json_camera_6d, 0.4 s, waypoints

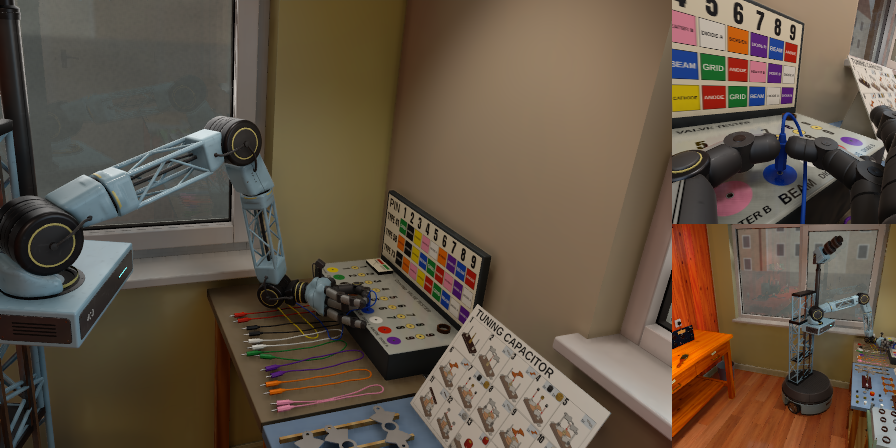R 88 205 1619, 95 5 -29, -30 29 -91, 4, tips 0 -16 158, 30 95 176, 0 11 160, -30 94 177. Base. Camera 1631, 8 -93 -35
{"arm": {"position": [0.088, 0.205, 1.619], "rotation": [-0.035, -0.956, -0.290, -0.297, 0.287, -0.911], "gripper": 0.004, "thumb": [0.000, -0.016, 0.158], "index": [0.030, 0.095, 0.176], "middle": [0.000, 0.011, 0.160], "ring": [-0.030, 0.094, 0.177]}, "base": [0.000, 0.000, 0.000]}

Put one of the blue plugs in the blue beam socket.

{"arm": {"position": [0.091, 0.210, 1.619], "rotation": [-0.034, -0.957, -0.290, -0.297, 0.286, -0.911], "gripper": 0.000, "thumb": [0.000, -0.003, 0.150], "index": [0.030, 0.095, 0.176], "middle": [0.000, -0.009, 0.146], "ring": [-0.030, 0.094, 0.177]}, "base": [0.000, 0.000, 0.000]}
